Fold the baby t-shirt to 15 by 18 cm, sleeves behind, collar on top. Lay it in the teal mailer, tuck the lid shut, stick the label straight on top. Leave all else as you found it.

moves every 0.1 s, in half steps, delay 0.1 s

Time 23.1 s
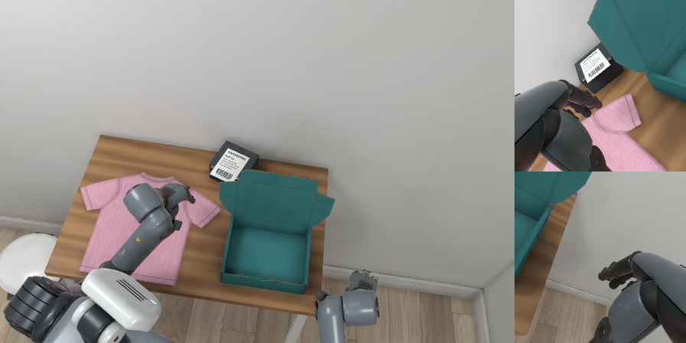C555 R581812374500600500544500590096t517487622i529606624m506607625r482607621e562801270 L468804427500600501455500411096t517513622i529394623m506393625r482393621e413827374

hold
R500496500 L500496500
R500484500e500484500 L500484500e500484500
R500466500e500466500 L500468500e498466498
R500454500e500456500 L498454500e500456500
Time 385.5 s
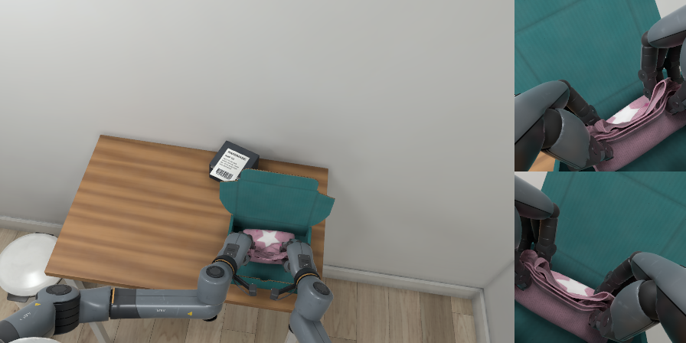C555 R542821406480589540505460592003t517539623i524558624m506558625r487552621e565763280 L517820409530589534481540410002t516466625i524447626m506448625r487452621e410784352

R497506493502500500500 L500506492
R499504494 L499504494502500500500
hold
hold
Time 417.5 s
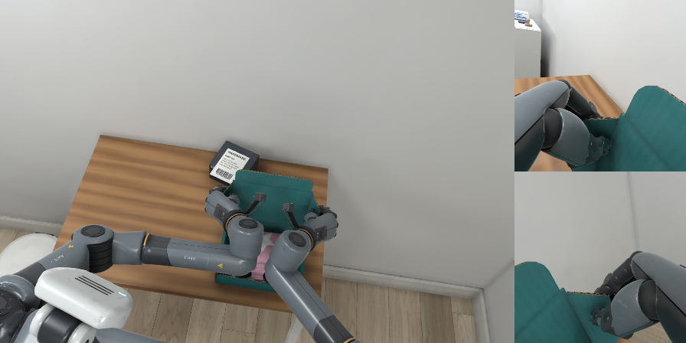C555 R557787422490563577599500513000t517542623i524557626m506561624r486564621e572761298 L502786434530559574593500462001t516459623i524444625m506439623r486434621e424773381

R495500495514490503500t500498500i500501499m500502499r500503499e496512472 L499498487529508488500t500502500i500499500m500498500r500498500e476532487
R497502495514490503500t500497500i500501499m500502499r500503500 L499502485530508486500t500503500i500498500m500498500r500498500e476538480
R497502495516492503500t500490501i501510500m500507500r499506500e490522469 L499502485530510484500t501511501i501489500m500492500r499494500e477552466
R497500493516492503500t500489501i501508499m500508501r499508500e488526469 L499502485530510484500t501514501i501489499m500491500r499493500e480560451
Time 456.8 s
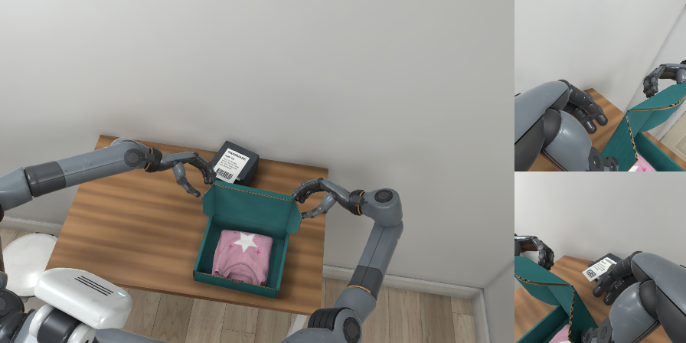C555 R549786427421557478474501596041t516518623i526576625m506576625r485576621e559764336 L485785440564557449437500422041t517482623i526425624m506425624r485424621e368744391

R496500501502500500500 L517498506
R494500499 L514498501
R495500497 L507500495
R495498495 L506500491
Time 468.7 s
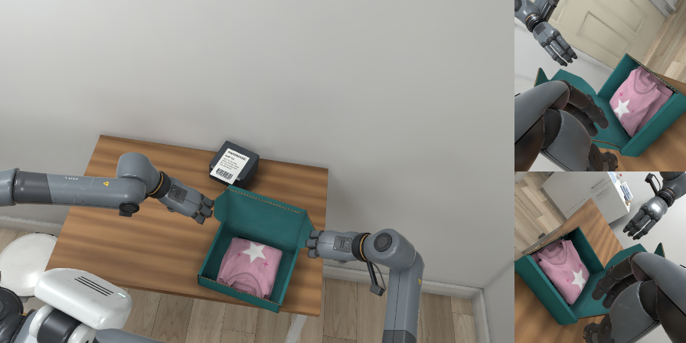C555 R561787392501592539401494516030t516523624i526571625m506570625r485571621e573760289 L479786418519592533408505539031t517477624i526430625m506430624r485429621e363731390

R495504497520478494500 L503504495520518494500
R494504499520478494500 L505504497520518494500
R494504499518480494500 L507504497520518494500
R494504499515482495500 L505504497515518495500
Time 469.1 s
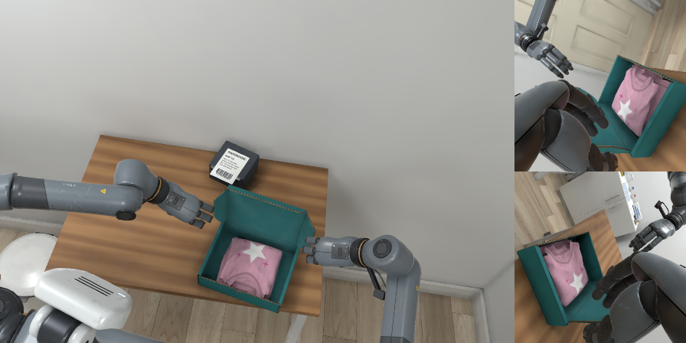C555 R560788391498586551400497500030t516523624i526571625m506570625r485571621e572762288 L480787417528586542414502551031t517477624i526430625m506430624r485429621e362733389

R494502501513482499500 L504502499513516495500
R495502503510484500500 L505502503510514494500
R497502505508486502500e493516513 L507502504505512495500e503498503
R496502507508488502500 L507502506505512495500
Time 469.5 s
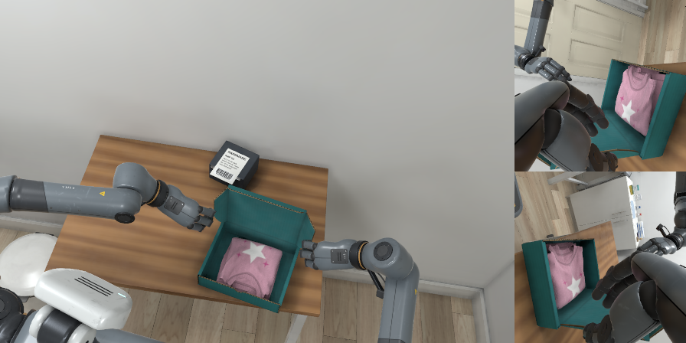C555 R559788392492580559401500486030t516523624i526571625m506570625r485571621e571765288 L482787417537580547421500561031t517477624i526430625m506430624r485429621e361734389

R496502509508488502500 L507502506505514495500
R497502512506488501500 L507502508505514495500
R497500514506488501500 L508500510505512495500
R497502516506488501500 L510502512505512495500
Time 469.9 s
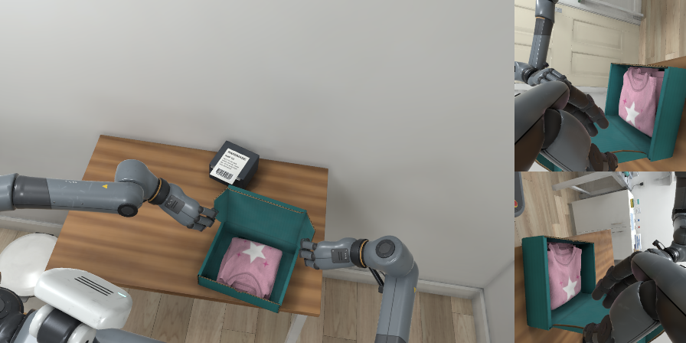C555 R558788394485577562403500477030t516523624i526571625m506570625r485571621e570767292 L484787419545577546428500569031t517477624i526430625m506430624r485429621e362735389

R497502516508486502500 L510502510505512495500
R497500516508486502500 L510500512505512495500
R497500514506488501500 L508500512505512495500
L505500505
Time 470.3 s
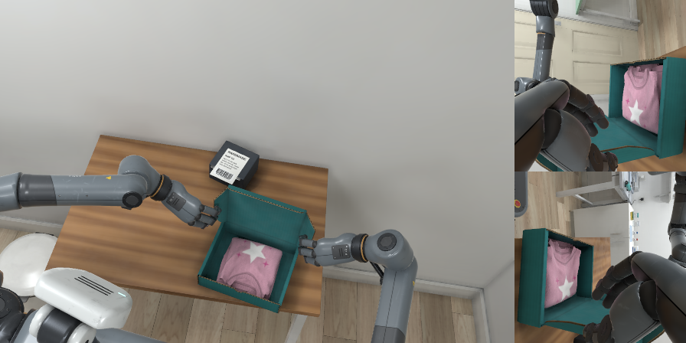C555 R557788398476573565406500466030t516523624i526571625m506570625r485571621e569768298 L486788422553572544436500576031t517477624i526430625m506430624r485429621e365739390

L502500502500502500500
hold
hold
R499500506500498500500 L503500505
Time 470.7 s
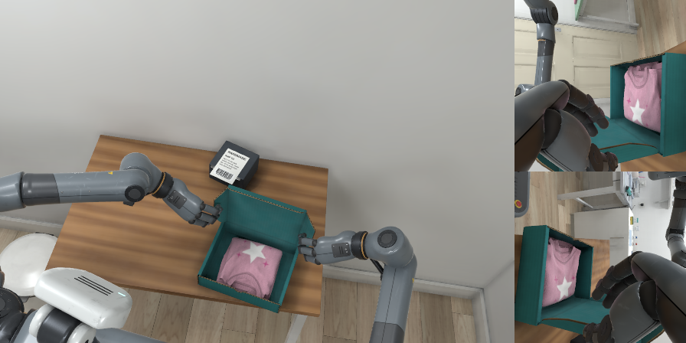C555 R557789399475572565407500464030t516523624i526571625m506570625r485571621e569768299 L487788422554572544437500578031t517477624i526430625m506430624r485429621e365739391

R497500514500494500500 L506500511
R496500518500492500500 L510500512
R499500516500492500500 L512500511e513496507
R497500514500492500500 L512500509
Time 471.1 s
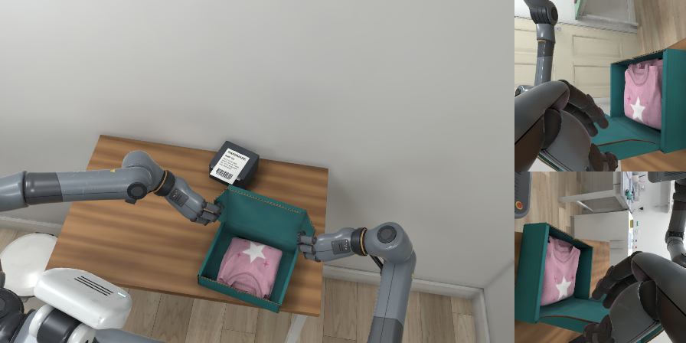C555 R556789401473572564408500461030t516523624i526571625m506570625r485571621e569768302 L488788424554572544437500578031t517477624i526430625m506430624r485429621e367740391

R497500514 L511498506
R495500513 L510500508500498500500
R493500513 L510500508
R493500513 L511500506500498500500
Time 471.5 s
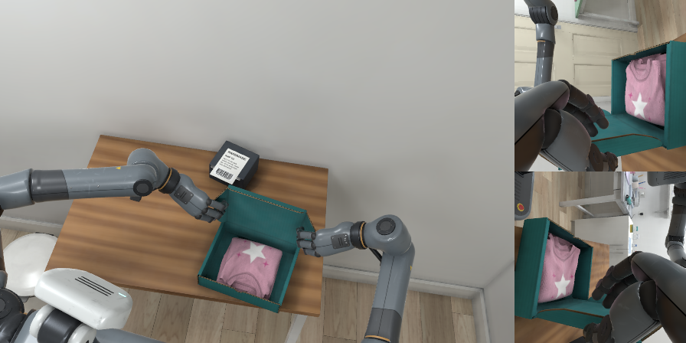C555 R555789404470572563410500457030t516523624i526571625m506570625r485571621e569768307 L491788426554572544437500577031t517477624i526430625m506430624r485429621e370740393

R493498513 L510498508
R494498511 L510498508
R495500511 L510500508502498500500
R496500507
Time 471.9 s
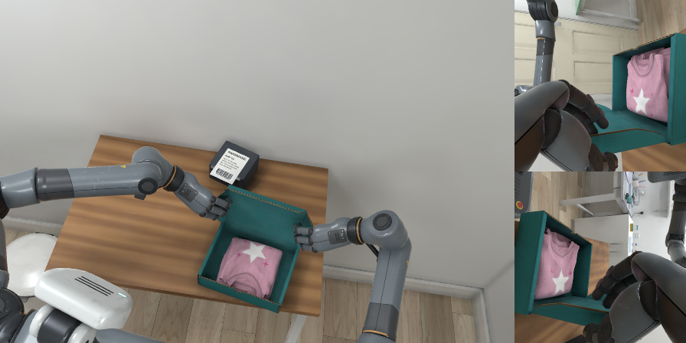C555 R554789407471572563409500458030t516523624i526571625m506570625r485571621e568768309 L493788428553572544436500577031t517477624i526430625m506430624r485429621e372740394

L502500500
hold
hold
Rt500506500i499495500m500495500r500494500 Lt500493500i499506500m500504501r500505500
hold
